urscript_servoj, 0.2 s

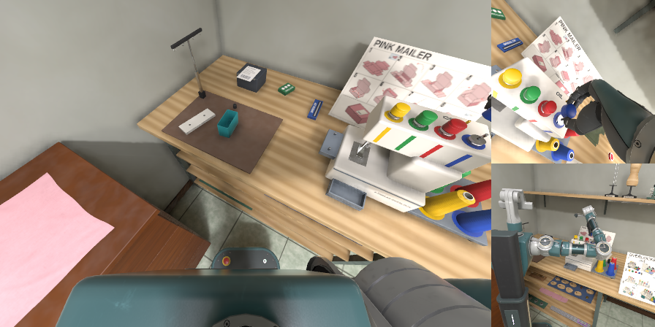R joints 125 97 -86 113 71 -102 28, 370 -502 324, -7 -14 -99, 91 -42 0, 24, tips 15 24 124, 24 64 126, 6 64 126, -10 43 56, -22 41 51. Torso joints 636. Base. Head 0 59. Camera 119 -6 542, 52 0 -86, 0 -100 0
servoj([2.1859, 1.7006, -1.4995, 1.9738, 1.2400, -1.7868, 0.4822])
rq_move(190)
set_thumb([0.015, 0.024, 0.124])
set_index([0.024, 0.064, 0.126])
set_middle([0.006, 0.064, 0.126])
set_ring([-0.010, 0.043, 0.056])
set_little([-0.022, 0.041, 0.051])
set_torso([0.636])
set_base([0.000, 0.000, 0.0000])
set_head([-0.0010, 1.0267])

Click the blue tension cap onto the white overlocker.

servoj([2.1904, 1.7548, -1.5009, 1.9626, 1.2279, -1.7708, 0.4251])
rq_move(231)
set_thumb([0.016, 0.035, 0.122])
set_index([0.023, 0.058, 0.124])
set_middle([0.006, 0.060, 0.124])
set_ring([-0.011, 0.043, 0.055])
set_torso([0.631])
set_base([0.000, 0.000, -0.0002])
